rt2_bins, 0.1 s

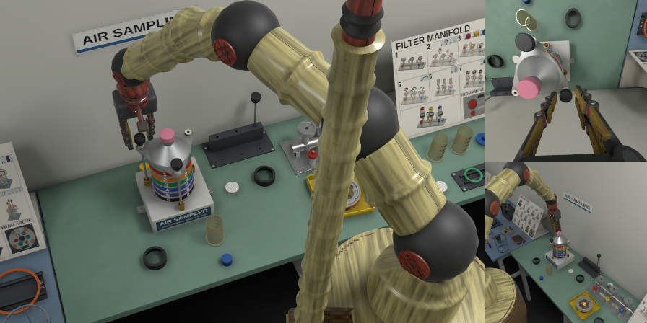R 561 551 260, 16 7 -98, -33 94 1, 39. Base. Camera -508 321 1500, 62 -1 -78, -2 -100 1

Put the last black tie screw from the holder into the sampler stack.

0 128 128 137 128 128 128 173 128 128 128
